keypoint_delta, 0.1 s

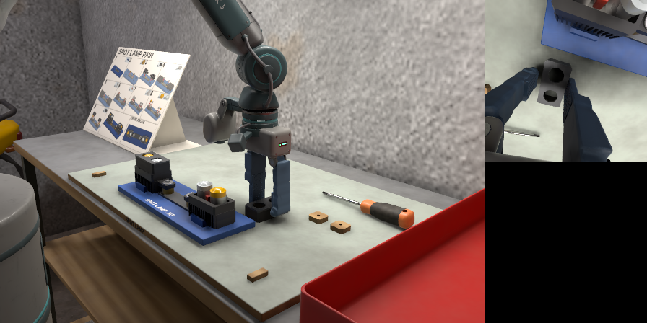R 32 329 791, 0 100 1, -63 0 78, 48. Base. Camera 362, 0 30 95, 100 0 0

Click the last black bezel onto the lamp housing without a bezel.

R500501500489499513512499485 B500500500
